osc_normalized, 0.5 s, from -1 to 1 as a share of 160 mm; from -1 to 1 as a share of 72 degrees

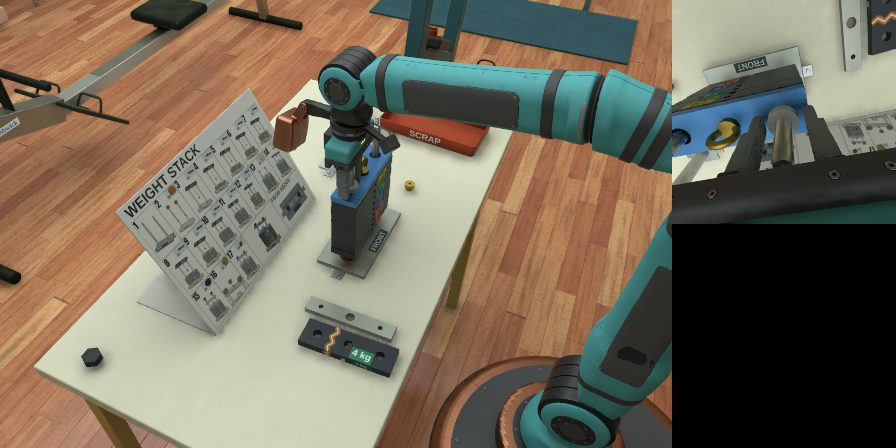R 474 330 208, 0 0 -100, -70 72 0, 41. Base. Camera -282 629 914, 67 -24 -71, -34 -94 0

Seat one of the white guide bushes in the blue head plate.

[-0.006, -0.004, 0.097, 0.000, 0.000, 0.000, 0.25, 0.000, 0.000, 0.000]
